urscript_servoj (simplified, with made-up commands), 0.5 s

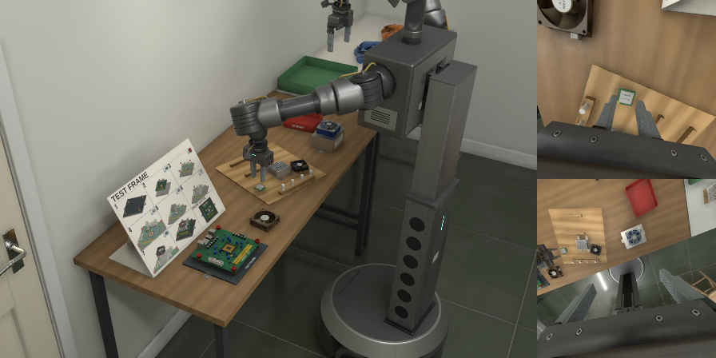R joints 154 11 -121 121 -42 45 -158, 377 -91 489, 0 0 -100, 0 -100 0, 110. L joints 76 47 -102 106 -71 -16 57, 445 324 79, -1 1 -100, 100 -3 -1, 33. Torso joints 856. Base. Camera -740 1876 1400, 49 -67 -56, -80 -59 1
right: servoj([2.6862, 0.1989, -2.1178, 2.1197, -0.7292, 0.7914, -2.7508])
right: rq_move(0)
left: servoj([1.3182, 0.8160, -1.7877, 1.8570, -1.2372, -0.2758, 0.9866])
left: rq_move(179)
set_torso([0.856])
set_base([0.000, 0.000, 0.0000])

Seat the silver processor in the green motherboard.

right: servoj([2.6886, 0.2015, -2.1187, 2.1178, -0.7300, 0.7958, -2.7542])
left: servoj([1.2820, 0.7711, -1.8082, 1.8056, -1.1920, -0.2964, 0.9717])
set_torso([0.855])
set_base([0.000, 0.000, -0.0003])
